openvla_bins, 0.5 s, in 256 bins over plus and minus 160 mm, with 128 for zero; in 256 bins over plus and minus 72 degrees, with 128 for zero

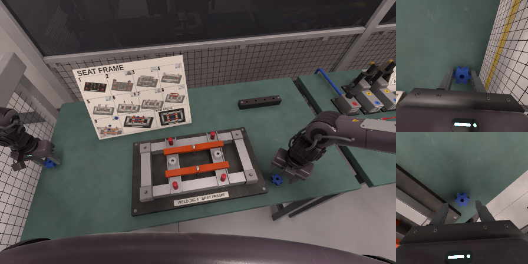R 302 156 698, 0 56 83, 84 45 -30, 66. L -586 121 764, 0 57 82, -97 19 -13, 40. Base. Head 3 56. Camera 711, 0 -56 -83

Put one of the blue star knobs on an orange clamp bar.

128 128 128 128 128 128 153 190 112 111 128 137 141 2 128 128 128 128 128
